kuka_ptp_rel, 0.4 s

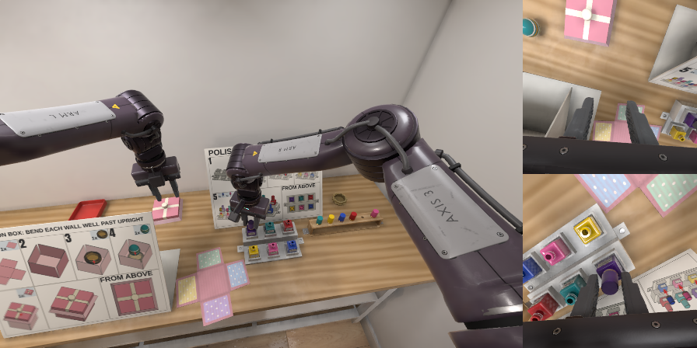R joints 99 3 -128 70 -58 20 6, 551 -37 100, 0 -1 -100, 45 89 -1, 28. L joints 110 22 -127 67 -69 28 144, 610 207 214, 0 0 -100, 17 -99 0, 40. Torso joints 781. Base. Camera 140 -11 698, 73 -11 -68, -14 -99 0

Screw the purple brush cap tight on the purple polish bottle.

R: PTP_REL {A1 -0.24, A2 0.28, A3 0.38, A4 0.02, A5 -0.18, A6 -0.28, A7 -50.55}
